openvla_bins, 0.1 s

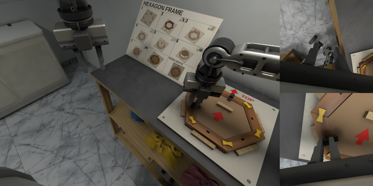R 200 37 486, 0 67 75, 97 18 -17, 15. L -137 -79 387, 0 67 75, 96 -20 18, 38. Base. Camera 447, 0 -67 -75

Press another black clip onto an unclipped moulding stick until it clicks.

128 129 129 128 128 128 0 128 128 128 128 128 128 88 128 128 128
